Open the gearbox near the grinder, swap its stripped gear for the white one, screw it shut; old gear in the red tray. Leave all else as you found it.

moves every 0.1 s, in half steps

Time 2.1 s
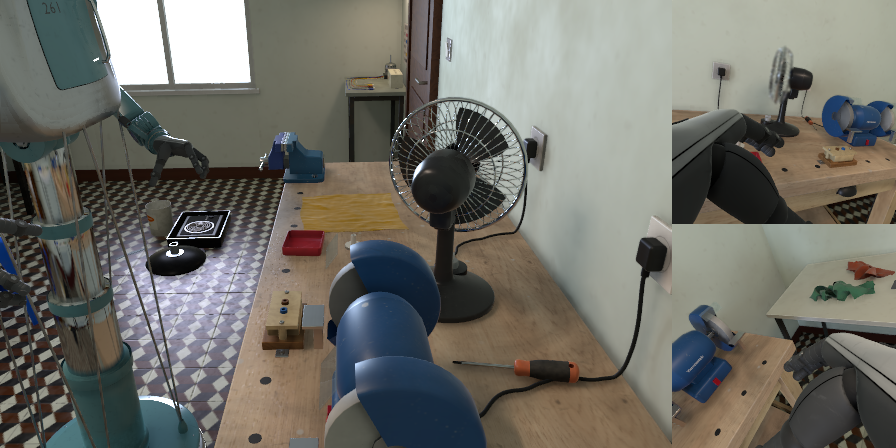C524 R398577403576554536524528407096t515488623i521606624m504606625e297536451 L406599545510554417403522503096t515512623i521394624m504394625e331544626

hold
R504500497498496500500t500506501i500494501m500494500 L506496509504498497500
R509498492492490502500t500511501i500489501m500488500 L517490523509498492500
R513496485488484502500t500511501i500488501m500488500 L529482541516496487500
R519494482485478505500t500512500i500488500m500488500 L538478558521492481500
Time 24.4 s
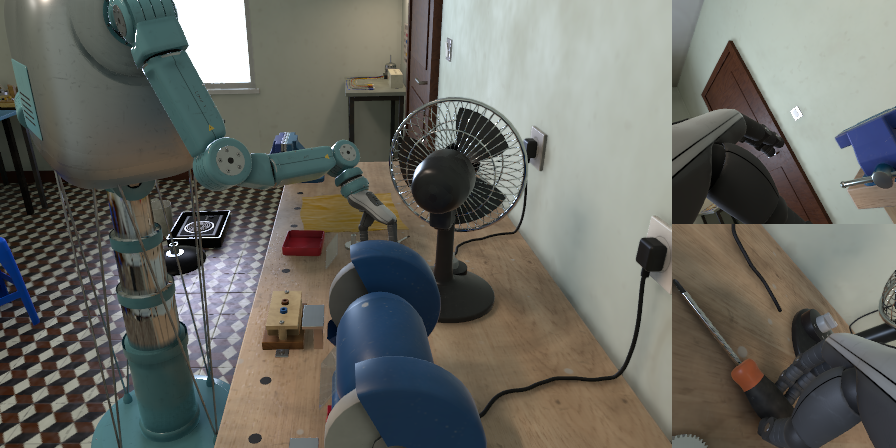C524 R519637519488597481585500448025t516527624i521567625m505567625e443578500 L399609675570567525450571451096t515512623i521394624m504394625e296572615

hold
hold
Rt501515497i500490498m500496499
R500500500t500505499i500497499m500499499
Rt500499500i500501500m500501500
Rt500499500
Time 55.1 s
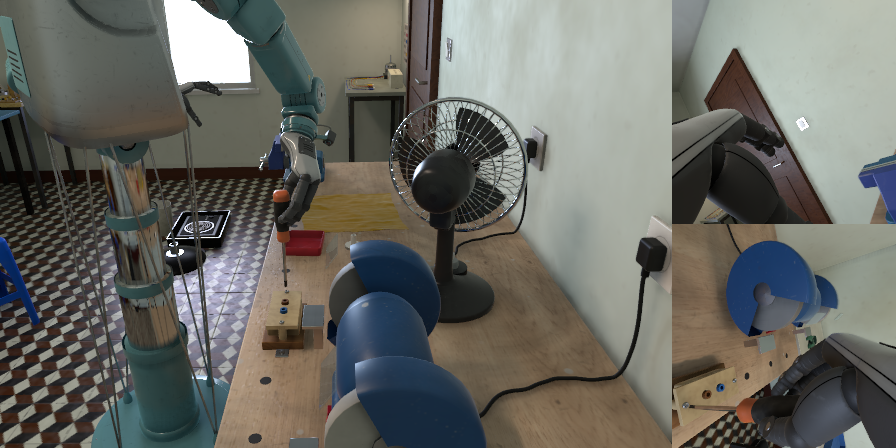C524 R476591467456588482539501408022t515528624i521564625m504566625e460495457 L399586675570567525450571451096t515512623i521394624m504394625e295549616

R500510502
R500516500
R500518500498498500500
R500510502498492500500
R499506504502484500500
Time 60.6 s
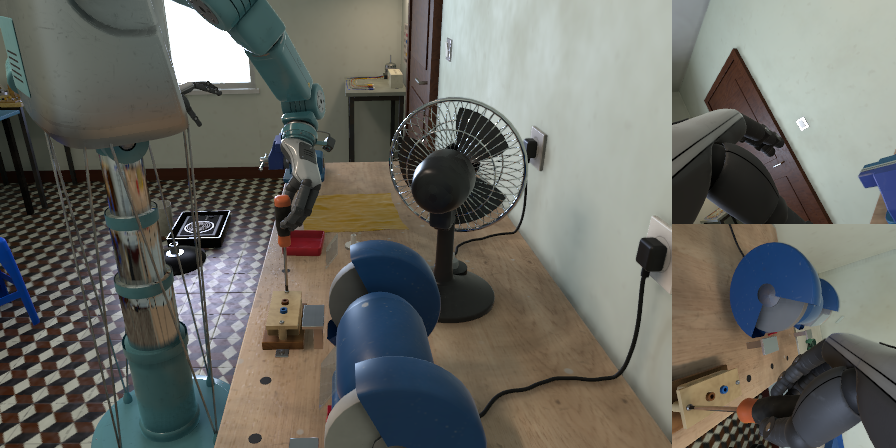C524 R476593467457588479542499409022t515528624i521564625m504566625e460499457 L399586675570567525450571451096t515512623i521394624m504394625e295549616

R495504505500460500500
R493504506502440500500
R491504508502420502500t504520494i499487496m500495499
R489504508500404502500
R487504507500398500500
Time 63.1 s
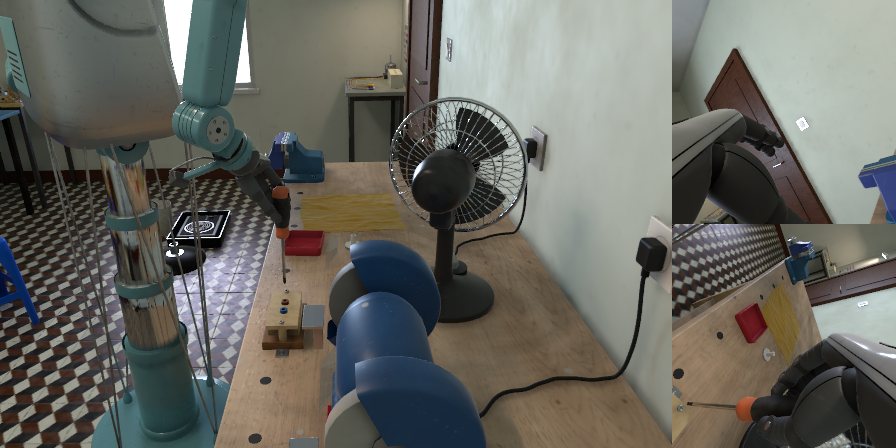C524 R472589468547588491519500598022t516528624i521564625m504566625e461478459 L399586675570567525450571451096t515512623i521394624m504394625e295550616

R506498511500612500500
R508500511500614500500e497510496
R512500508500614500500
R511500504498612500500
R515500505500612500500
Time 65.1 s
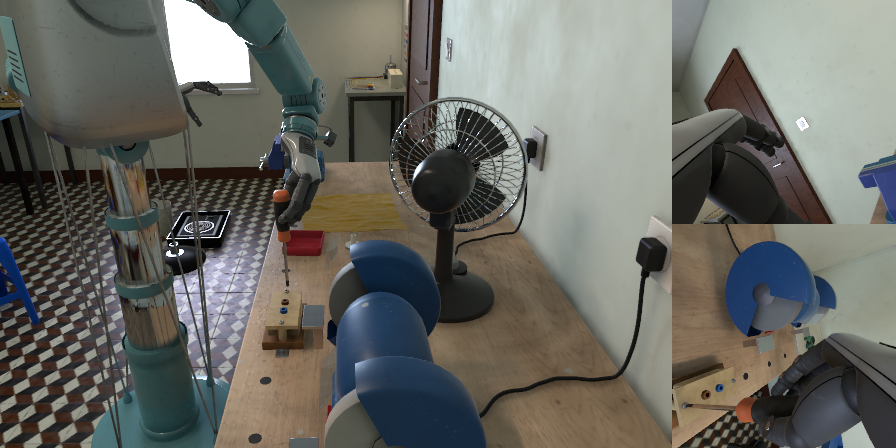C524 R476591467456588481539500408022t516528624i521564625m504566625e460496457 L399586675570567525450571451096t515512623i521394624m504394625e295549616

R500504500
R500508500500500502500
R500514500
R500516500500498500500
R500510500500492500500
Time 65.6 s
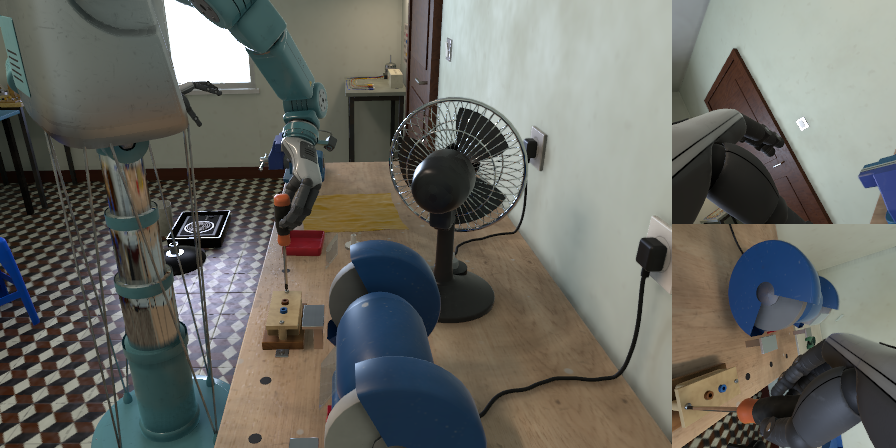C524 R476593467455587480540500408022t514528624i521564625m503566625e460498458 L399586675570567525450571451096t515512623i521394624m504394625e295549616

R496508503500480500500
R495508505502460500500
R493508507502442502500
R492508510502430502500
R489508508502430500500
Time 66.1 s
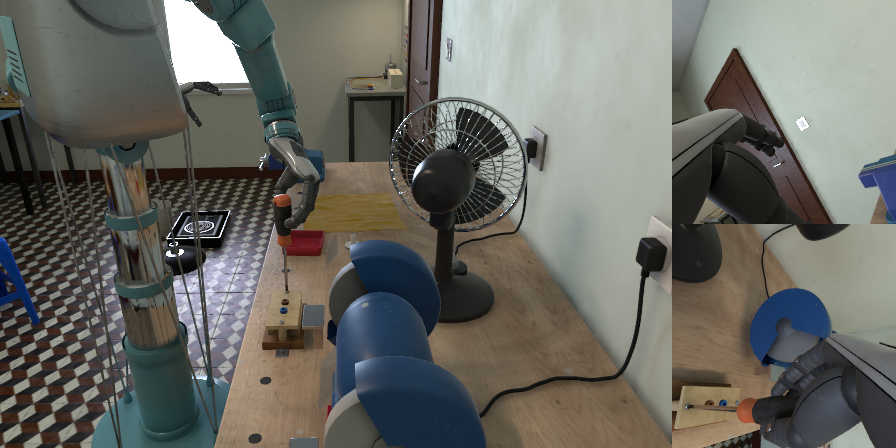C524 R476593468469587462577500436022t514528624i521564625m503566625e459496457 L399586675570567525450571451096t515512623i521394624m504394625e295549616

R493506506502454500500
R496504503500482502500
R498506500500496502500
hold
R496504501502494502500
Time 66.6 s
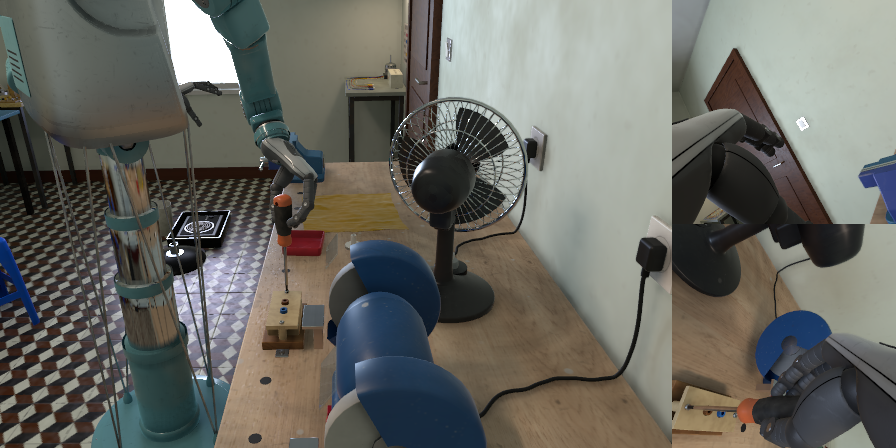C524 R476593468475587458585500448022t514528624i521564625m503566625e459494456 L399586675570567525450571451096t515512623i521394624m504394625e295549616

R492504502502466502500
R491506504500434500500t504519495
R487506505500418500500
R484504503502420502500
R488504500503450504500
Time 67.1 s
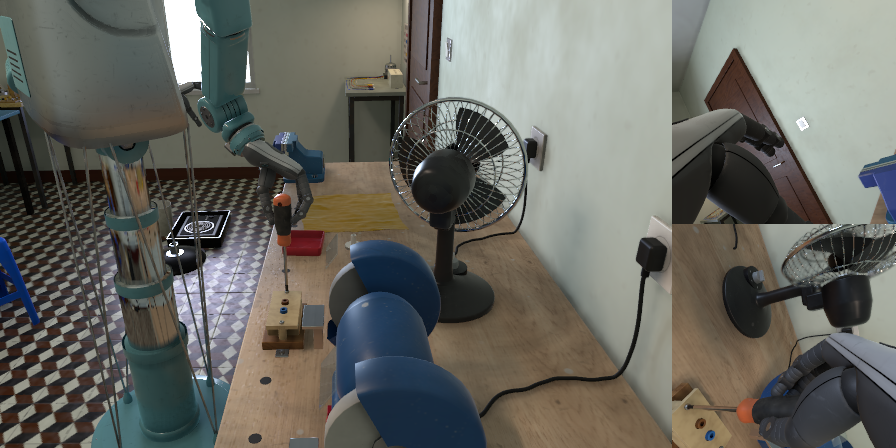C524 R474593469502587451600500504022t515528624i521564625m503566625e458489456 L398586675570567525450571451096t515512623i521394624m504394625e295549616

hold
R500506500500496502500
hold
hold
R496506499500484500500
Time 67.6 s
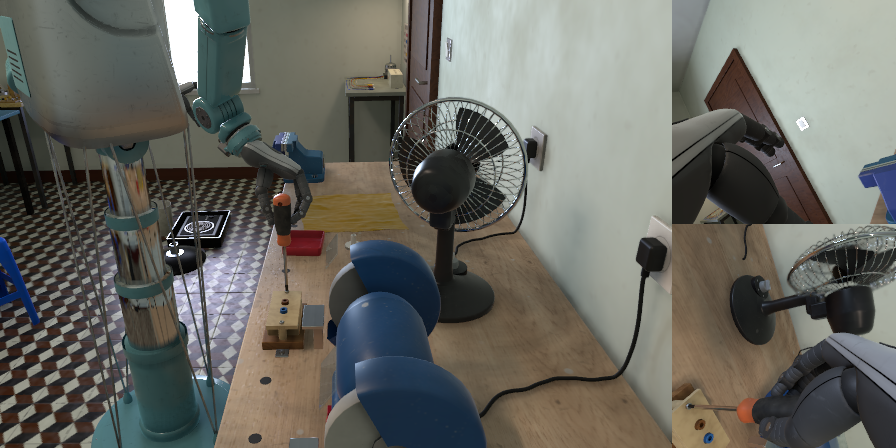C524 R474593469504587451600500509022t515528624i521564625m503566625e459487456 L399586675570567525450571451096t515512623i521394624m504394625e295549616

R494506499500466500500
R493506497500458502500
R493506497502460502500
R493506497502476502500
R498504498500490502500
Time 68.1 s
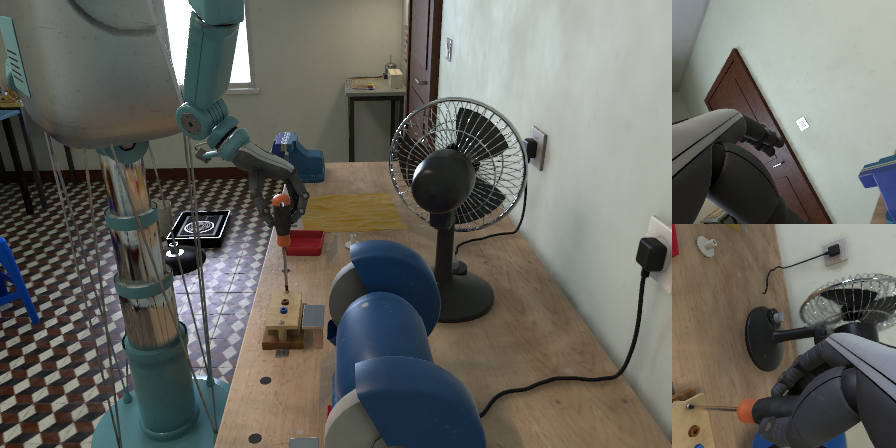C524 R474593469518587455593500538022t515528624i521564625m503566625e459485456 L399586675570567525450571451096t515512623i521394624m504394625e295549616

hold
R500504498
R498504498500498500500
R495504497500484500500
R495504497500468502500
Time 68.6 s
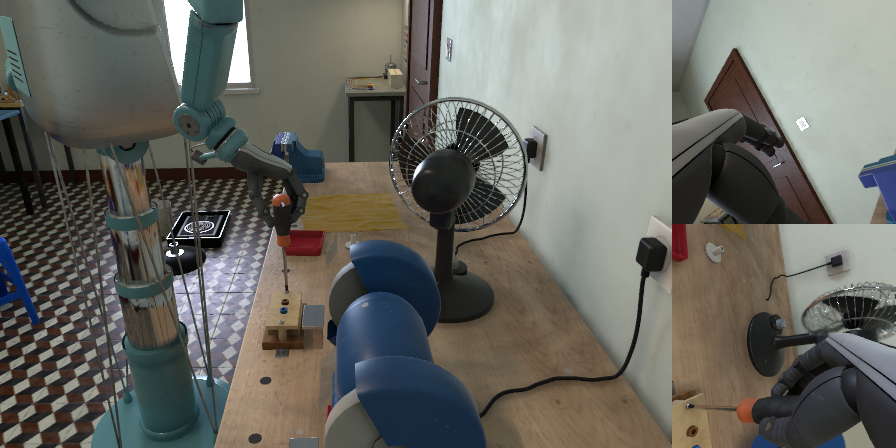C524 R473593469522587456589500546022t515528624i521564625m503566625e459484456 L399586675570567525450571451096t515512623i521394624m504394625e295549616

R495504495500460502500
R495504495500460502500
R495504497500474502500
hold
hold
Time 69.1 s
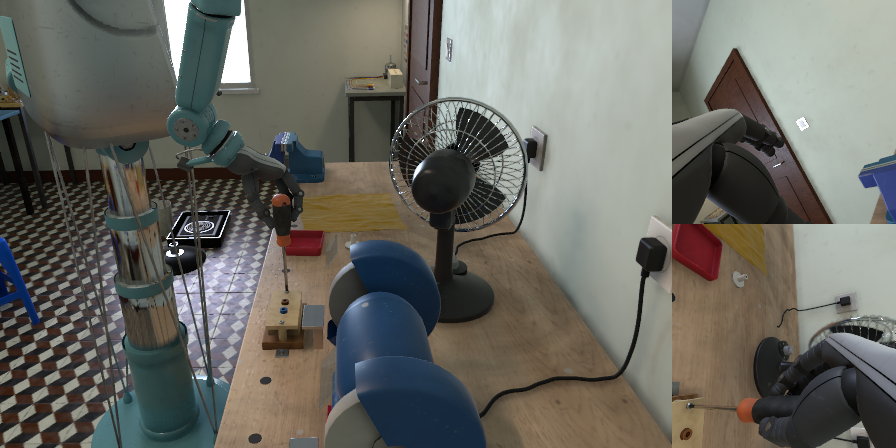C524 R473593469531587462576501565022t515528624i521564625m503566625e459482456 L399586675570567525450571451096t515512623i521394624m504394625e295549616

hold
R497504496500482500500
R497504495500466500500
R495504495500458502500
R495504495500460502500
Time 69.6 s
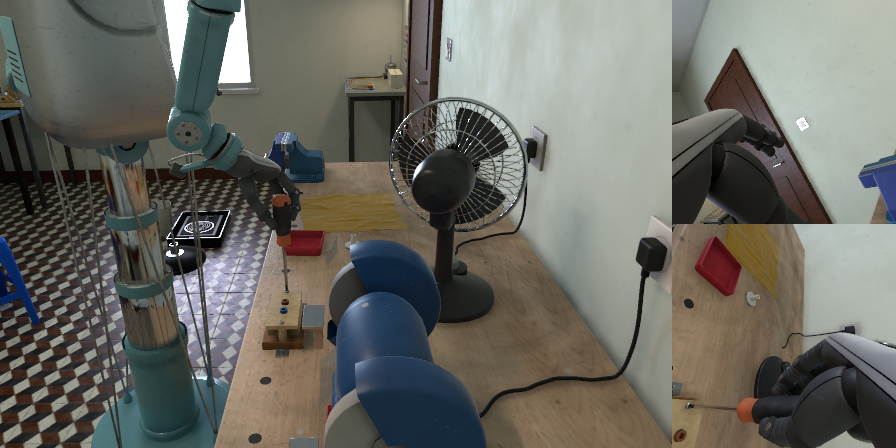C524 R473593468539587471559501581022t515528624i521564625m503566625e459481457 L399586675570567525450571451096t515512623i521394624m504394625e295549616

R497504496500474502500
hold
R500504498
hold
R500504498500498500500
R500504498500484500500
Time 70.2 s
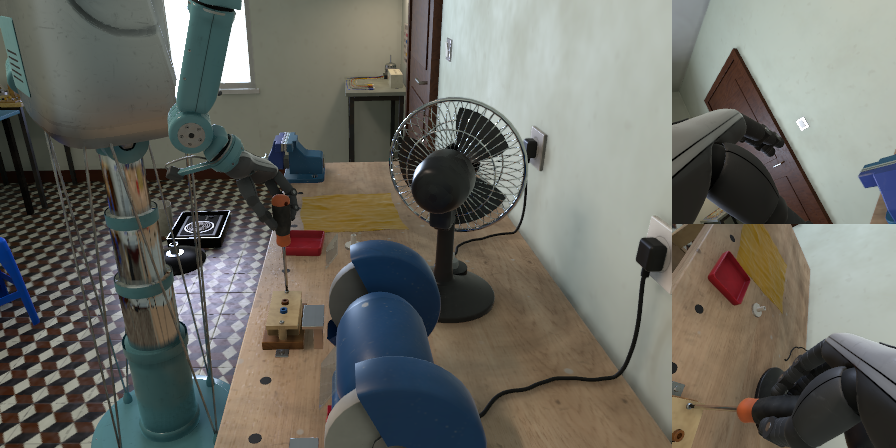C524 R473593468541587474552501586022t515528624i521564625m503566625e459481457 L399586675570567525450571451096t515512623i521394624m504394625e295549616

R497504495500468502500
R496504493500460502500
R498504492500460502500
R499504494500474500500
hold
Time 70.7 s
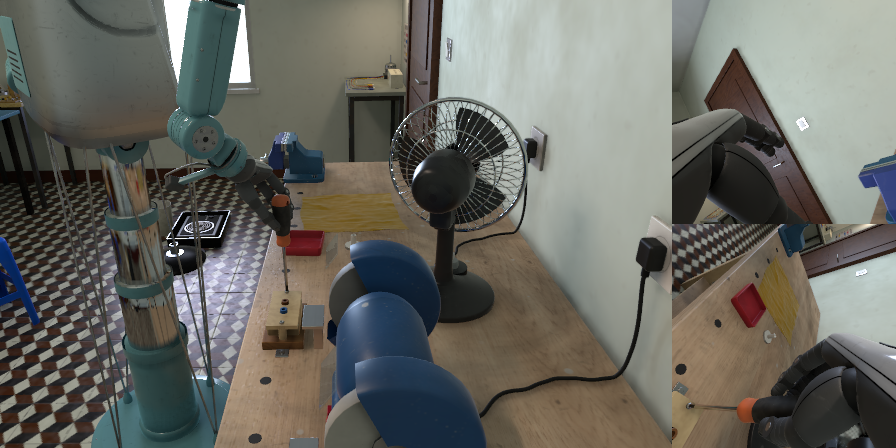C524 R472593467547587488524500597022t515528624i521564625m503566625e460481457 L399586675570567525450571451096t515512623i521394624m504394625e295549616

hold
hold
R500504498500482502500
R499504496500464502500
R500504492500458500500
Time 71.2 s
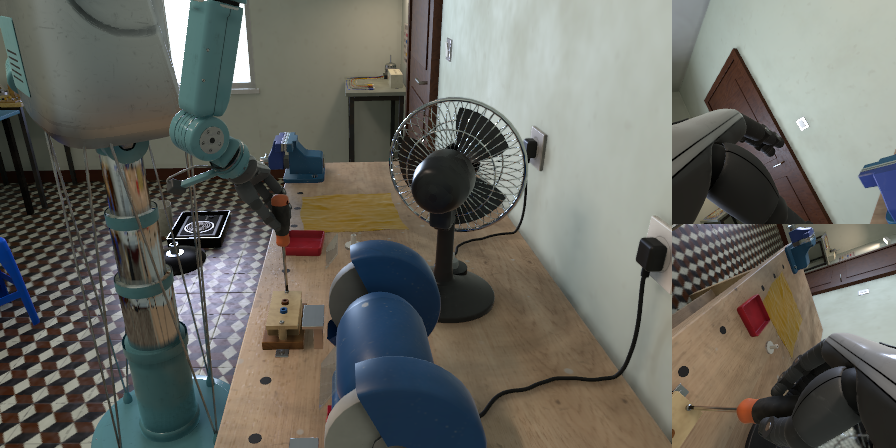C524 R472593468548588494511500599022t515528624i521564625m503566625e460481457 L399586675570567525450571451096t515512623i521394624m504394625e295549616

R500504492500462500500
R499504496498476502500
hold
R502504500500498500500
hold
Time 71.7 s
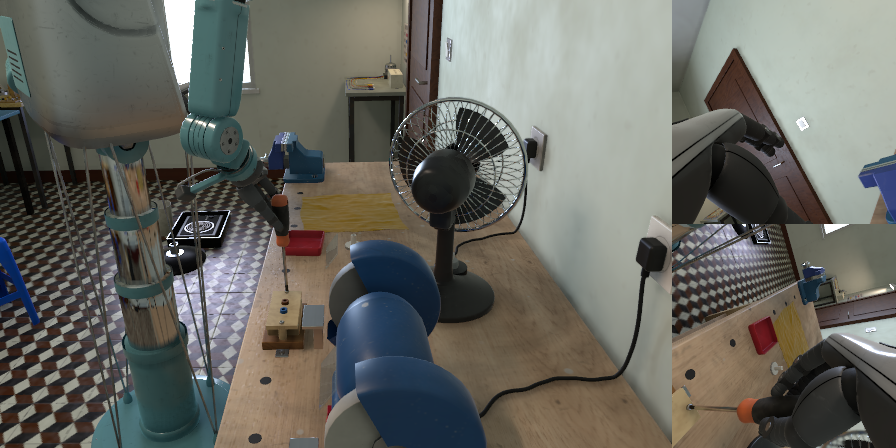C524 R472593467548588503493500600022t515528624i521564625m503566625e460481457 L399586675570567525450571451096t515512623i521394624m504394625e295549616

hold
R501504496500482500500
R501504496500466500500
R501504494500458502500
R501504494498460502500
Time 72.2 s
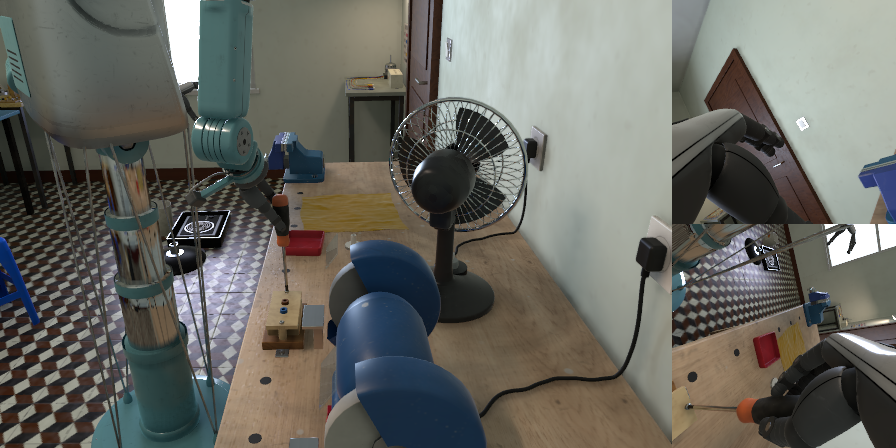C524 R472593467547588513473500596022t515528624i521564625m503566625e460482457 L399586675570567525450571451096t515512623i521394624m504394625e295549616

R501504496498476500500
R502504498500492500500
hold
hold
R500504500500496500500
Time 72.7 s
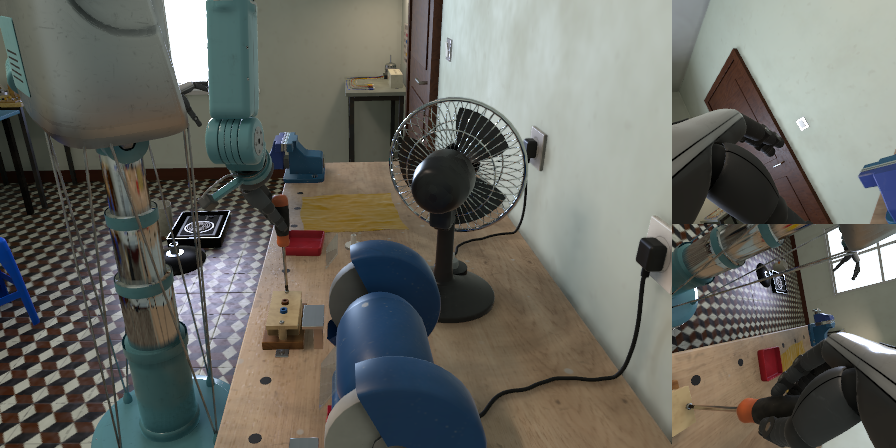C524 R472593466545588518462500593022t515528624i521564625m503566625e460483457 L399586675570567525450571451096t515512623i521394624m504394625e295549616

R500504500500492500500
R502504498500490500500
R502504498500492500500
hold
R500504500498498502500
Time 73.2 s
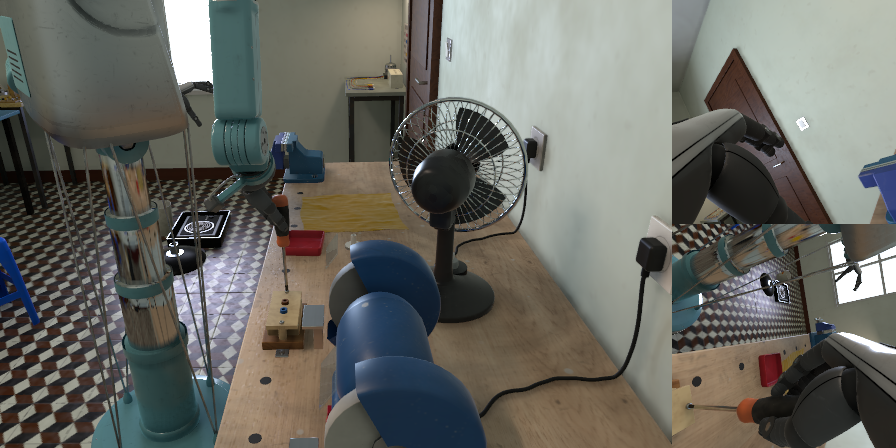C524 R472593466544587521456500590022t515528624i521564625m503566625e460483457 L399586675570567525450571451096t515512623i521394624m504394625e295549616

hold
R502504500500500500500
hold
hold
R500492500
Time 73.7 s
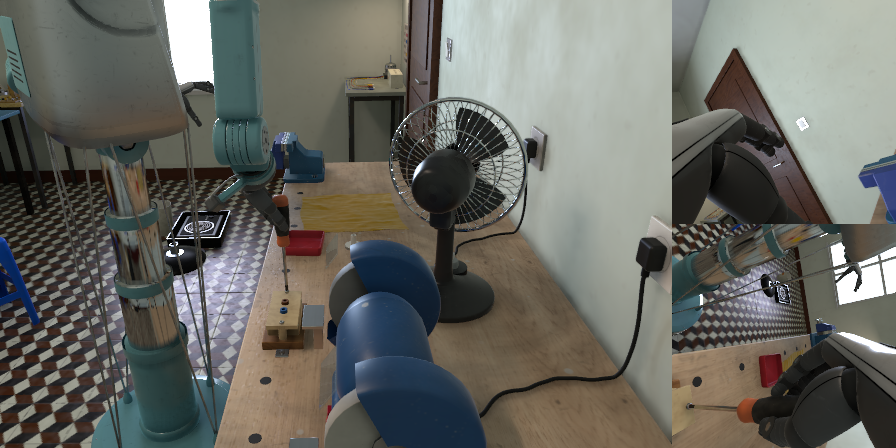C524 R472593466543588521456500590022t515528624i521564625m503566625e460483457 L399586675570567525450571451096t515512623i521394624m504394625e295549616

R500480502500504500500t502520494
R501476506500522500500
R500482508500548500500
R498492513500578500500
R499496515500600500500
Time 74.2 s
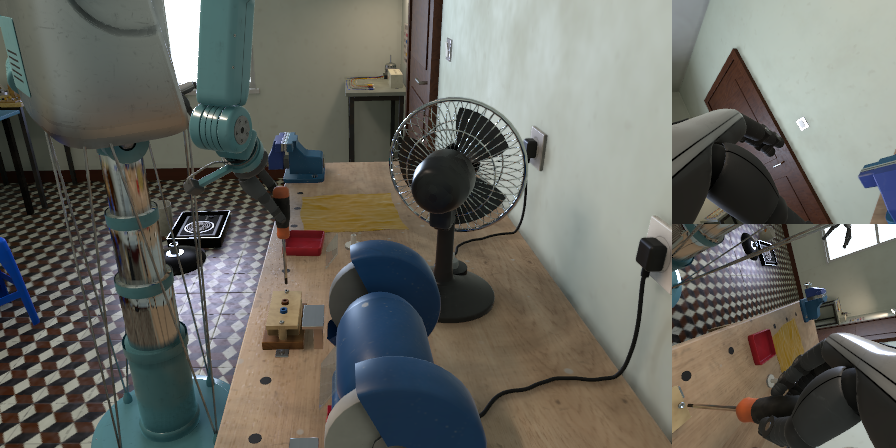C524 R473589467548588505489500599022t515528624i521564625m504566625e461478459 L399586675570567525450571451096t515512623i521394624m504394625e295549616

R503498514500610500500
R506500511500612498500
R510500510500612498500
R512500508500612500500
R511500506500614500500
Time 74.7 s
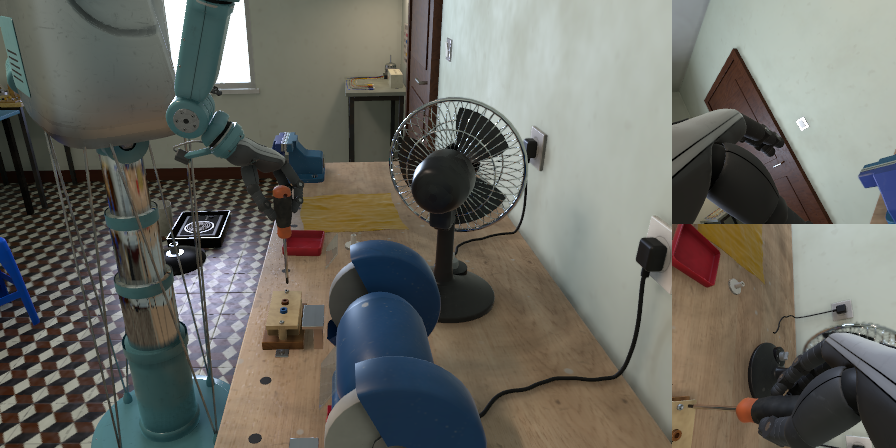C524 R474589469529588462580500560022t515528624i521564625m504566625e459478457 L399586675570567525450571451096t515512623i521394624m504394625e295549616

R513498503498614500500
R515498501498612500500
R516500497500612500500
R515500495500614498500
R515498493498612498500
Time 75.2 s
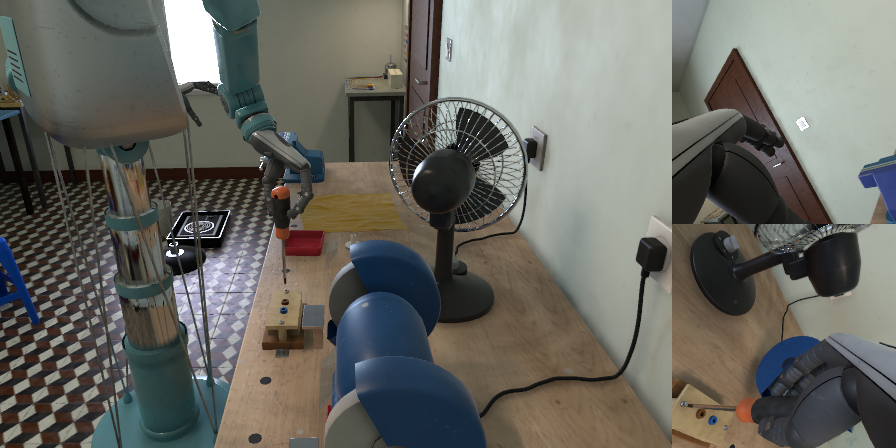C524 R475589468480588456592501461022t515528624i521564625m504566625e459488456 L399586675570567525450571451096t515512623i521394624m504394625e295549616

R513498491498602498500
R511500492500588500500
R507500493500568500500
R503498493498548500500
R501504496498524500500
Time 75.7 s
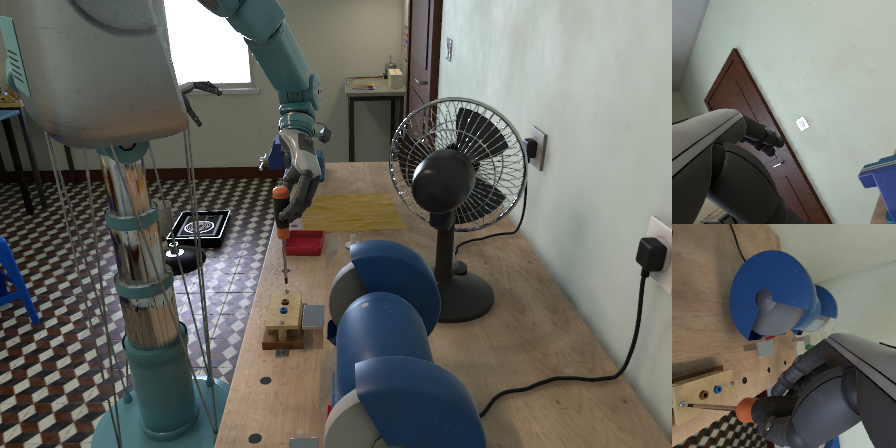C524 R476589467455587480542501409022t515528624i521564625m504566625e460495457 L399586675570567525450571451096t515512623i521394624m504394625e295549616

R502508500500508498500
hold
hold
hold
R498504500t500520494m501493497
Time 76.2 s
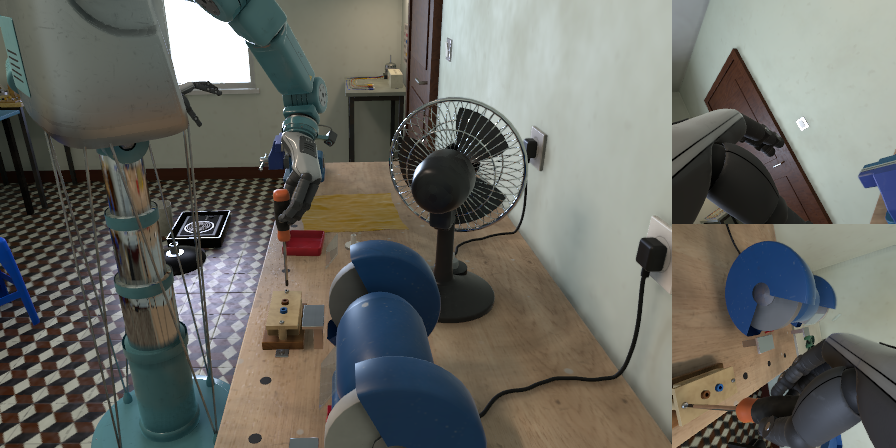C524 R476590467455587481538500408022t515528624i521564625m504566625e460496457 L399586675570567525450571451096t515512623i521394624m504394625e295549616

R500510500
R500516500
R500516500498498500500
R500510500500490500500
R498510502502480500500t504519494
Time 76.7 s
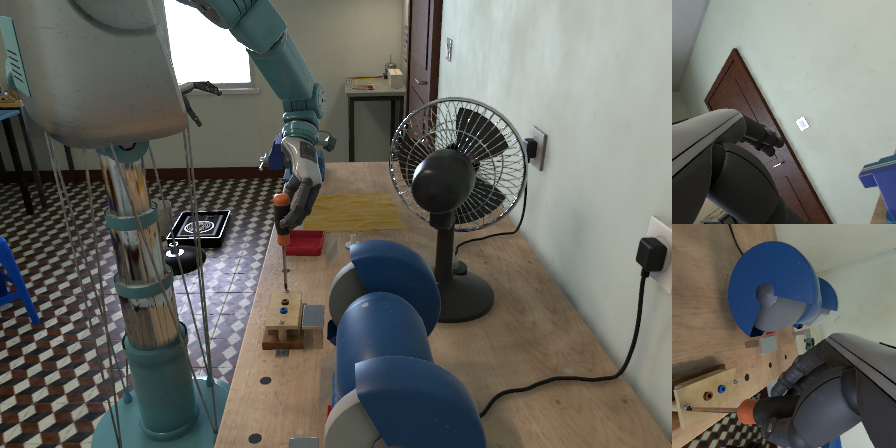C524 R476593467456587479541499409022t512528624i521563625m504567625e460498458 L398586675570567525450571451096t515512623i521394624m504394625e295549616

R495508505502462500500
R493508507500442500500
R491508508500428500500
R489508508502428502500
R491508506502454502500
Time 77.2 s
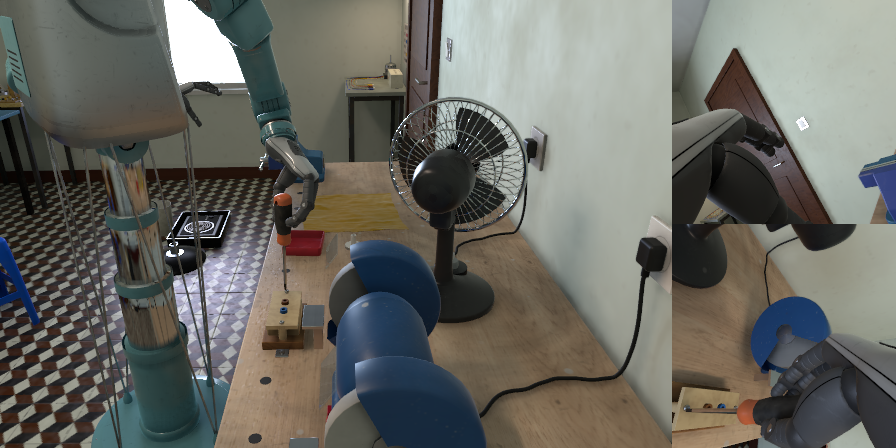C524 R476593468470587462577499436022t513528624i521563625m504566625e459495456 L399586675570567525450571451096t515512623i521394624m504394625e295549616

hold
R498508500502496502500t505520494
hold
hold
R494508501500482502500
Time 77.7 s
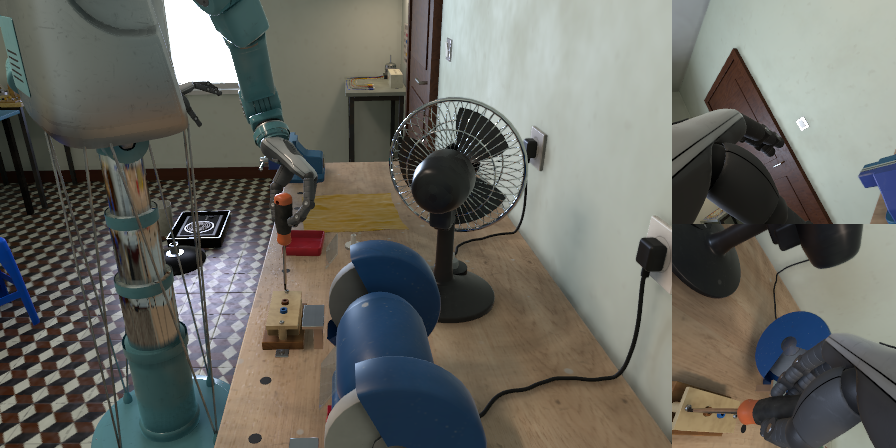C524 R476593469475587458585500448022t513528624i521563625m504566625e459494456 L399586675570567525450571451096t515512623i521394624m504394625e295549616

R492508502500466502500
R492508502500458500500
R492508502502460500500
R492508500502476502500t506520494m500493498
hold
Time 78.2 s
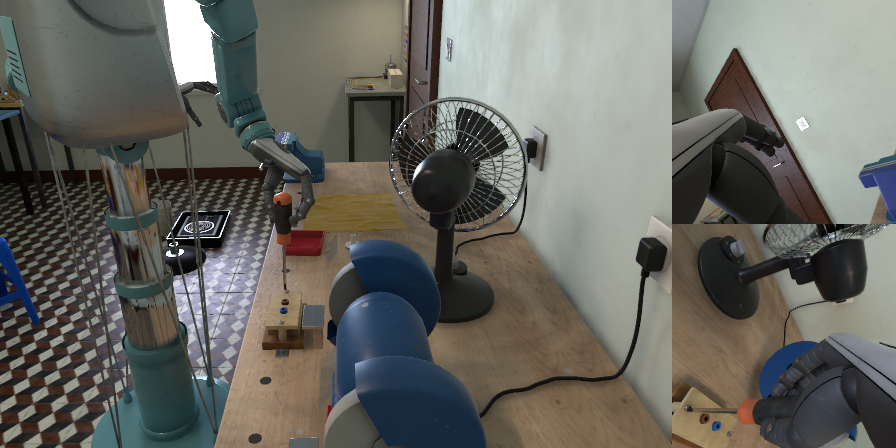C524 R475593469489587453597499475022t514528624i521563625m504566625e458491456 L398586675570567525450571451096t515512623i521394624m504394625e295549616

R498508498500498502500
hold
hold
R496508499502482500500
R494508499502464500500
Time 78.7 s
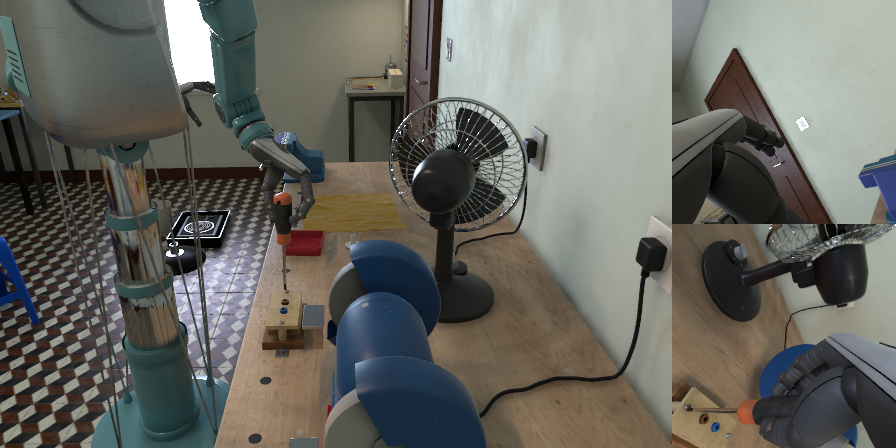C524 R475593469491587452598499481022t514528624i521563625m504566625e458490455 L399586675570567525450571451096t515512623i521394624m504394625e295549616

R492508500500458502500
R492508500500460502500
R494508499500476502500
hold
R498508498502498502500
